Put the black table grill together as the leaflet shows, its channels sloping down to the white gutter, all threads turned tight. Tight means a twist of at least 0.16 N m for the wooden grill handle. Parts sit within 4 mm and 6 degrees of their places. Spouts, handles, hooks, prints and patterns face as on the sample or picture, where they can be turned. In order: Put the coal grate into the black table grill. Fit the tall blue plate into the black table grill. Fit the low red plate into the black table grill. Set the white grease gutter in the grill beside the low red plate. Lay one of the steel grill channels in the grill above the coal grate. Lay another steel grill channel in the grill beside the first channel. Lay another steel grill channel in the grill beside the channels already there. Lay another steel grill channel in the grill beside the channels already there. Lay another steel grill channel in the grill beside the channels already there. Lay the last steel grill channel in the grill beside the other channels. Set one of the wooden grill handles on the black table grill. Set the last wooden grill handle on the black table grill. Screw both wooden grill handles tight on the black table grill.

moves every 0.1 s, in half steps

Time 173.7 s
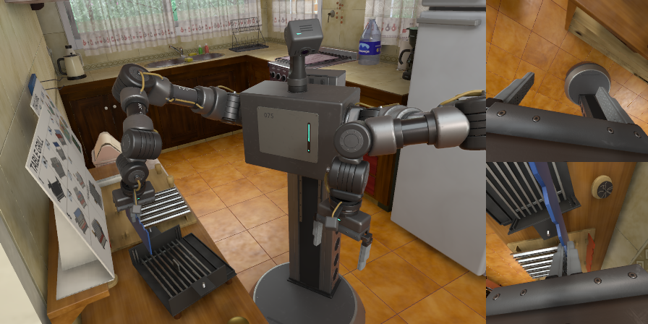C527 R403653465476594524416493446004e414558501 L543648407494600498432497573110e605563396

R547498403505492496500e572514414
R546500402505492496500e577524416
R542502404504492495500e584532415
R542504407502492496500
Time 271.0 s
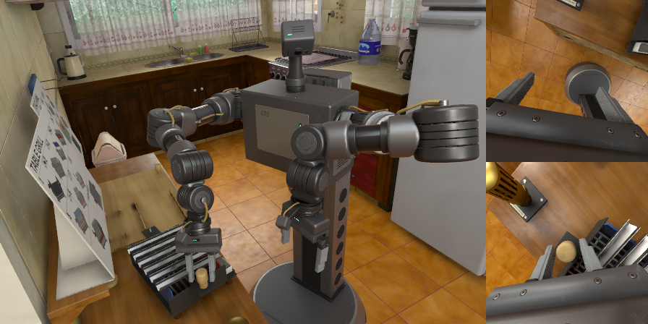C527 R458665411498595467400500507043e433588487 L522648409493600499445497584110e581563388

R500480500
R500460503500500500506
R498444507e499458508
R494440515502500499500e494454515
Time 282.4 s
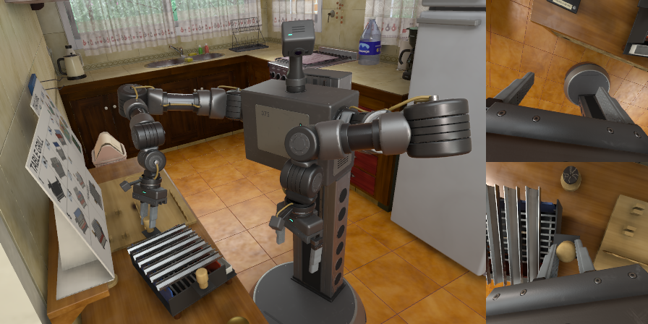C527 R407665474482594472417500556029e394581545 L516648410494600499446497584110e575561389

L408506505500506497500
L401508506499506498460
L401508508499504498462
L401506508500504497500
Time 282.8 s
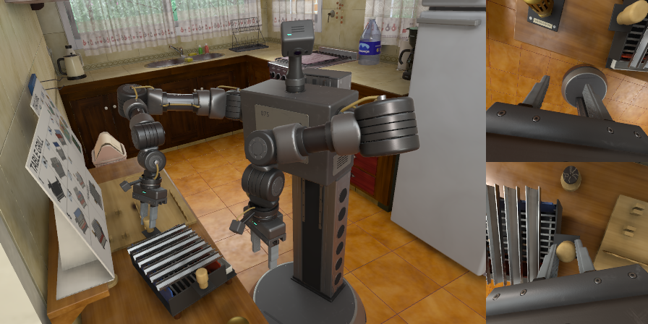C527 R407665474482594472417500556029e394581545 L496650411496600500449498586053e554560393

L399508507500506497500
L398508505500506500500e408504541
L401510506500506500500
L402514504499506498500
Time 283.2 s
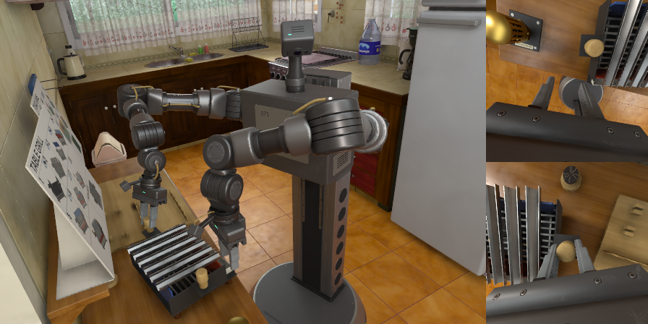C527 R407665474482594472417500556029e394581544 L475651412498600500453499588044e534562401

L408518502499506498500
L426518499499504498500
L450516498
L476510498
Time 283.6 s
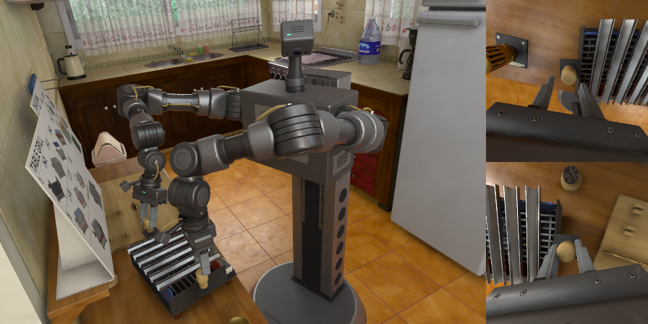C527 R407665474482594472417500556029e394581544 L458655412500600500456500590044e518567411

L494502499
hold
hold
L502500499
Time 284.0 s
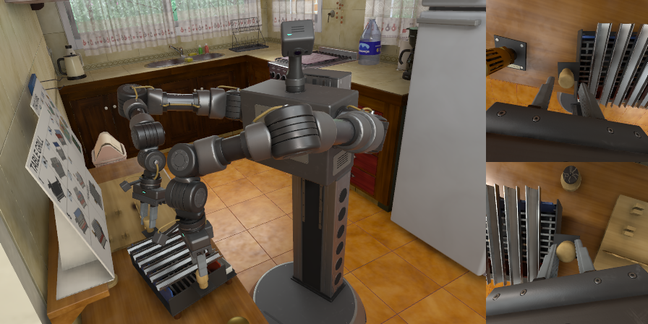C527 R407665474482594473417500556029e394581544 L458655412500600500456500590044e517567411

hold
hold
L503500498
hold
L502500499
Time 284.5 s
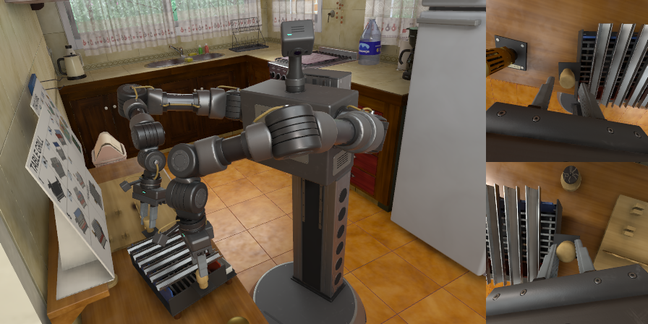C527 R407665474482594473417500556029e395581544 L458655412500600500456500590044e518567411

hold
hold
R500498500500500500515 L501518502
L502536503
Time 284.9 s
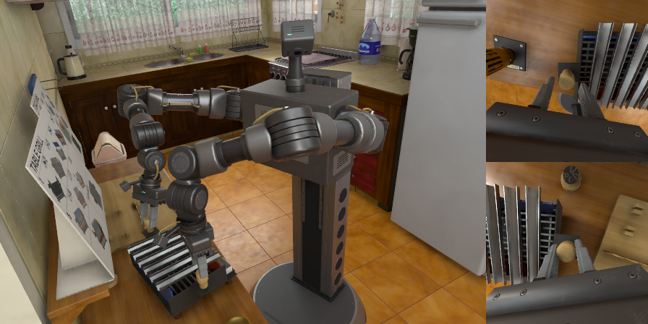C527 R407665474482594473417500556029e394581544 L458658412500600500456500590044e517568411

R503500500506494498500 L503542500
R502504503514488495500 L500536500
R501508502520482490500 L500522500
R501508502525478486500
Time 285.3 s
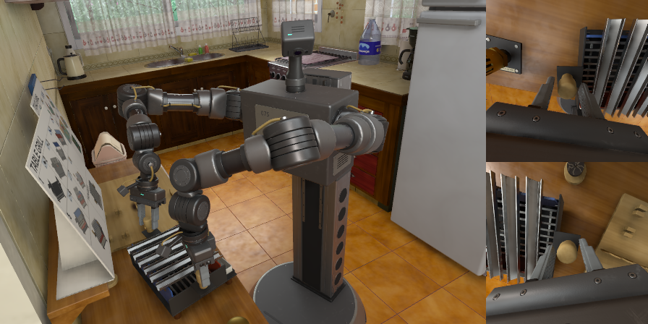C527 R408666474489598481412499547044e395581542 L458664412500600500455500590044e516573410

R502508503527478486500e515482461
R502506503526478488500e522470453
R501502502521482489500
R501502502517488492500
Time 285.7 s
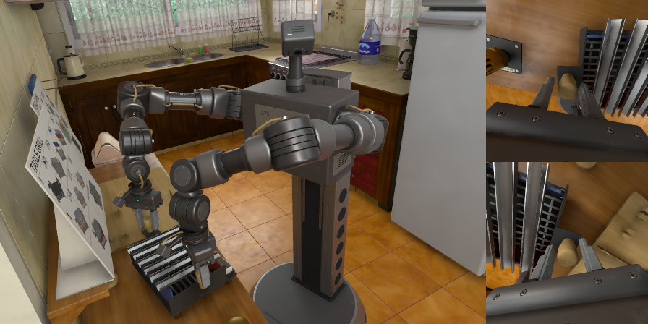C527 R408667475500600498406500534044e399577533 L458664412500600500455500590044e517573409

R500502503508494497500
hold
R500498503500500500500
hold
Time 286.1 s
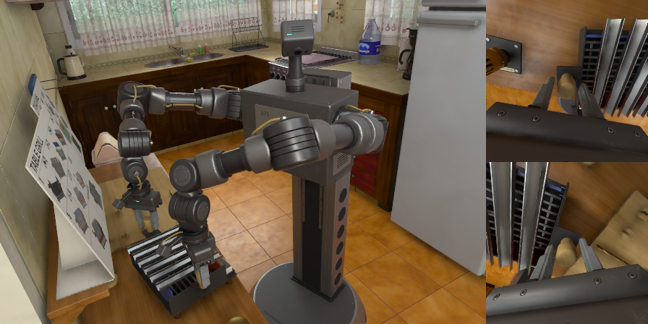C527 R408668475501600500405501532044e400577531 L458664412500600500456500590044e517573409

hold
hold
hold
L498498501
R500500500
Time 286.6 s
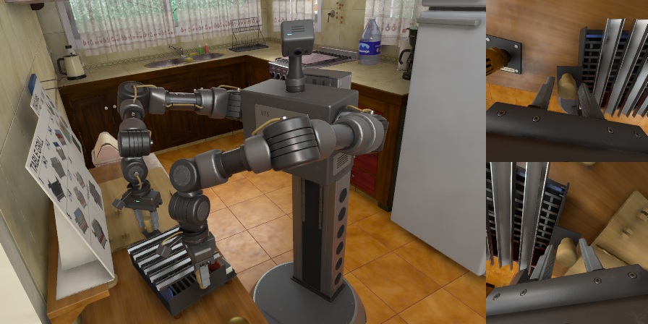C527 R408668475501600500405500532044e400577531 L458664412500600500455500590044e516573410

hold
hold
R500500500500482500496 L500500500502472499496
R500500500500464500500 L500500500502440499500
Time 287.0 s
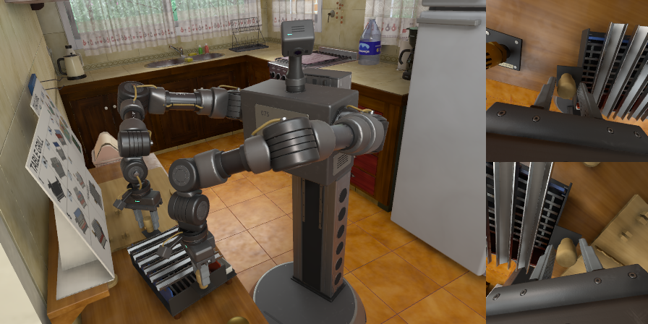C527 R408668475501600500403500524041e400576531 L458664412500600501444500583040e516573410

R500500500500450500500 L500500500499416498500
R502500499500444500500 L500500500499404498500e500510497
R503498500500440500500 L501500502500398500500e500506497
R501498502499440498500 L500500500500398500500e502500499
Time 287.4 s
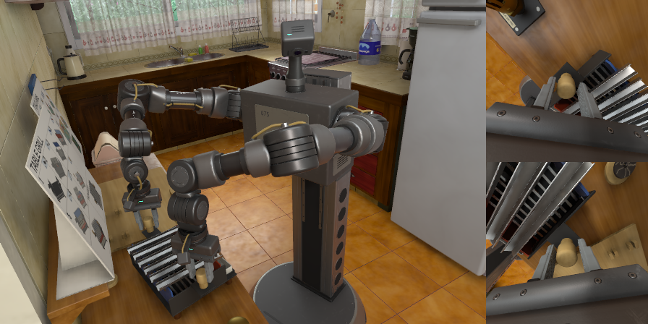C527 R408668475500600501401500483040e400575531 L458664412500600500404500527040e516576409

R500500500499440498500 L500500500500398500500e500500500
R500500500500438500500 L500500500499396498500e500496503
R500500500500440500500 L500500500499398498500
R500498500500440500500 L500500500500396500500e500498500
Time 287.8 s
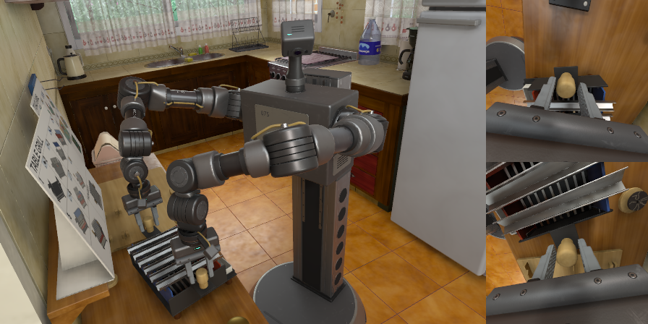C527 R408668475501600500418501442040e401573530 L458664413501600500411501454040e516576409

R500500500500440500500 L502500499500396500500
R500500500497438500500 L500498500498396501500e503494500
R501500502499438498500e507486500 L501500502500396500500e500496500
R500498503500440500500 L501498502500398500500e498498501
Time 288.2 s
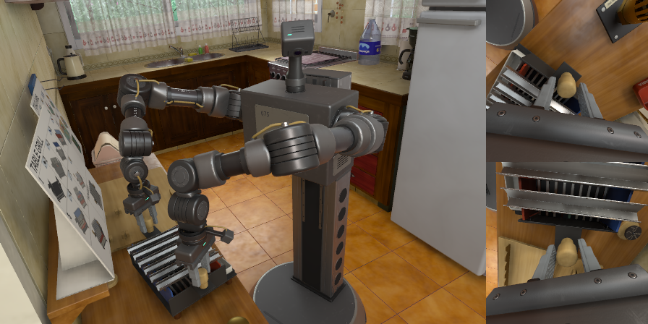C527 R408668475501600500452501412040e402570530 L458664413500600500467500405040e516576409

R500498500500440500500 L501500502500398500500e502500499
R502500499500440500500 L502500499500398500500e500500500
R502500499500440500500 L500500500500396500500e499506498
R500500500500440500500 L500500500500398500500e500500500
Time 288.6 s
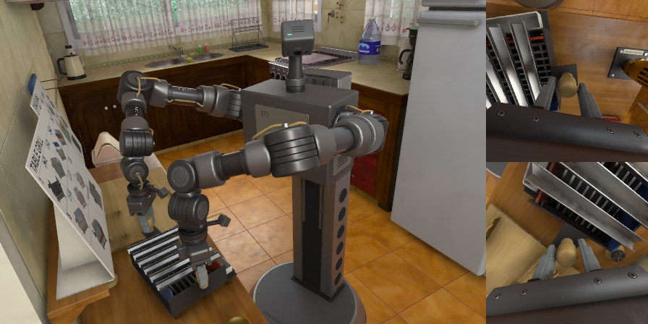C527 R408668475500600500494500400040e404568529 L458664413500600500540500409040e516576408

R500500500499448498500 L500500500500410500500
R500500500499462498485 L500498500500430500485
R500500500500506500500 L500500500500488500500
R500500500501552502500 L500500500500546500500
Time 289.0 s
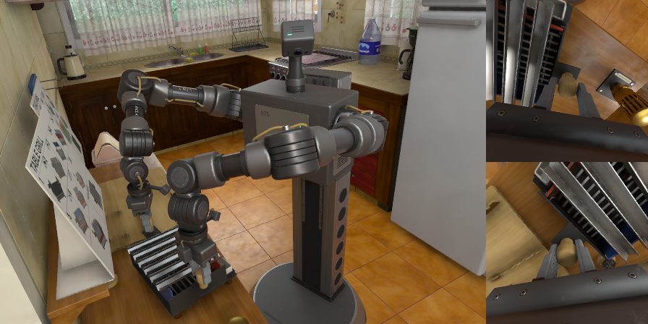C527 R408668475501600500505500400029e404567529 L458664412500600500565500424030e516577408

R500500500501586502500 L501500502500586500500e497478510
R500500500500604500500 L501500502500604500500
R500500500500612500500 L501500502500610500500
R500500500503610500500 L500500500500610500500e495476514
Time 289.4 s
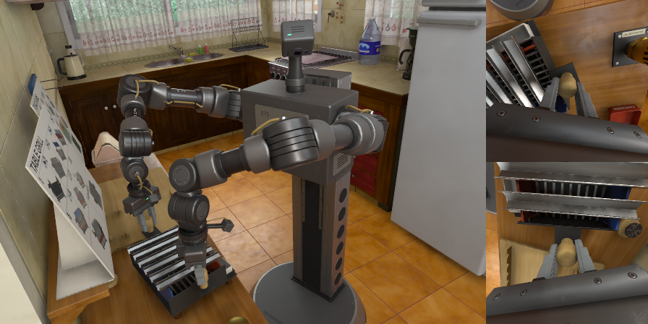C527 R408668475501600500436500423029e402571530 L458664412500600500496500400029e516573410

R500500500503610500500 L500500500500612500500
R500500500503610500500e496512501 L500500500500610500500
R500500500502612499500 L502500499500610500500
R500500500502610499500 L502500499500610500500e498494504
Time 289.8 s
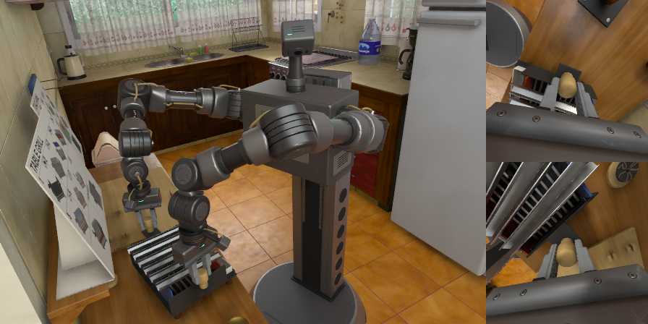C527 R408668475500600500400500494029e400574531 L458664413500600500425500434029e515568413

R500500500502610499500 L500500497500610500500
R500500500502612499500 L500500497500610500500e500500500
R500500500502612499500e502498499 L500500497500612500500e499506498
R500500500502610499500 L499500498500612500500
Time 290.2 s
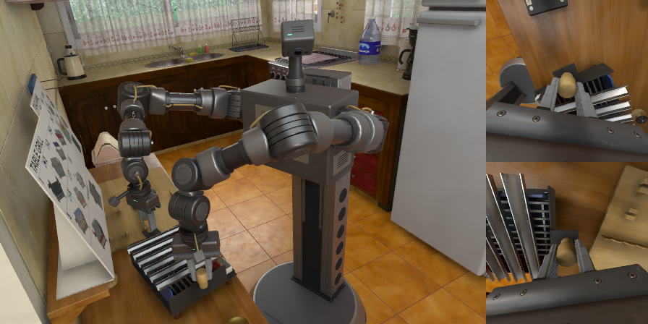C527 R408668475500600500426500568029e399577532 L458664413500600500400500509029e516568413

R500500500502612499500e500504500 L498500497500610500500e498500501
R500500500502612499500e502496499 L498500497500610500500e499508496
R500500500502610499500 L498500497500610500500
R500500500502610499500e500504500 L498500497498610501500e498498501
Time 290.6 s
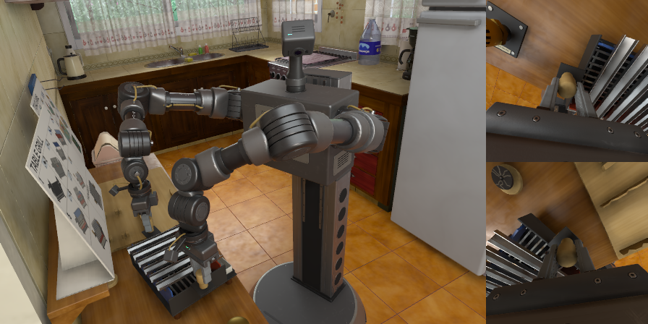C527 R408668475500600500498500600029e399577532 L458664413501600500438500578029e515568413

R500500500502612499500e503494498 L496500498498612501500e500504497
R500500500502610499500 L496500498501610502500
R500500500502610499500e500502497 L496500498501610502500e500500500
R500500500502610499500e503492498 L496500498501612502500
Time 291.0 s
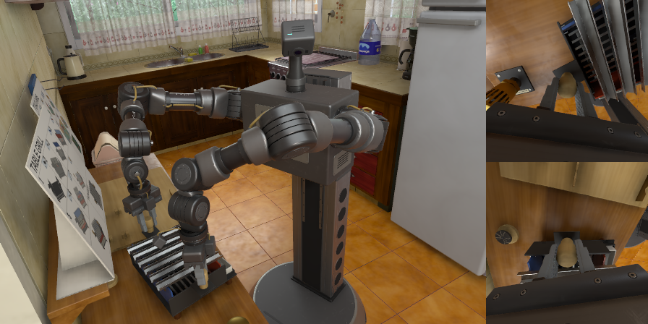C527 R408668475500600499571500570029e399577532 L458664412501600500513500599029e515568413

R500500500502610499500 L496500501501610502500e502500499
R500500500502612499500e499504498 L496500501501610502500e502506496
R500500500502612499500e502496496 L496500501501612502500e500504497
R500500500502610499500 L496500501501612502500e500500500
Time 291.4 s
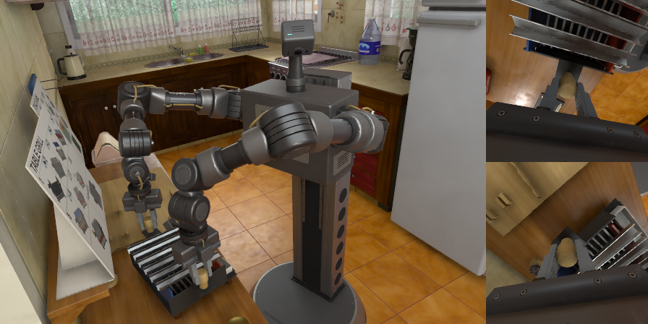C527 R408668475500600499600500497029e399577532 L458664412501600499581500558029e515568413

R500500500502610499500 L497500502503610500500e502502499
R500500500502610499500e498504501 L497500502503608500500
R500500500500598497500e502494499 L497500502502598499500
R500500500500580497500 L497500502500582500500
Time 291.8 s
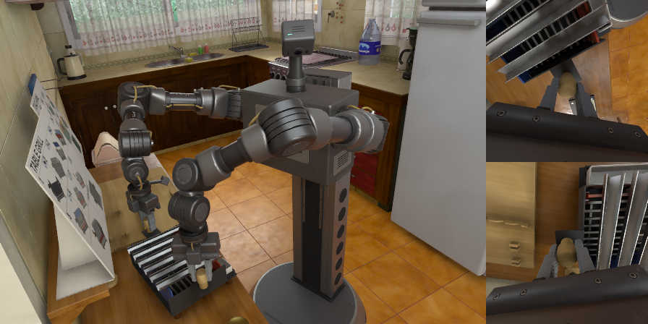C527 R408668475500600500571500430029e399577531 L458664412500600500599500488029e515566414

R500500500500546497500 L498500501500548500500
R500500500499518498500
hold
hold
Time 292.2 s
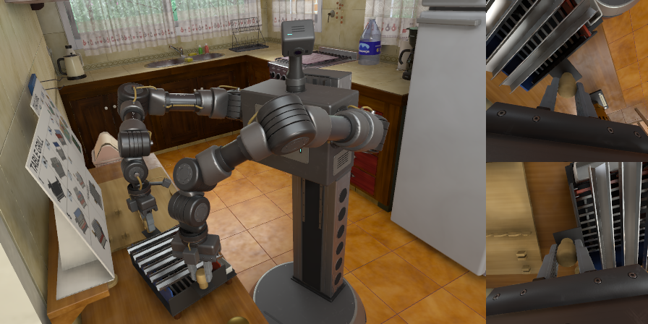C527 R408668475500600500561500420029e399578531 L458664412500600500597500475029e515565415

R500500500499468498510 L500500503500470500510
R500500500499434498500 L500500503500436500500
R500500500499408498500e506482498 L498500501500410500500
R501498502500396500500 L500500500500398500500
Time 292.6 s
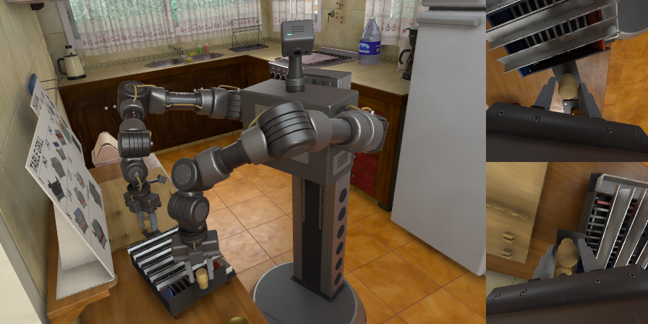C527 R408668475501600500592499460039e400576531 L458664412500600500597500523039e515567413

R500498500500392500500 L500498500500394500500
R502500499499390498500e508480497 L502500499500392500500
R500500500499388498500 L502500499500390500500
R500498500498388501500 L500500500500392500500
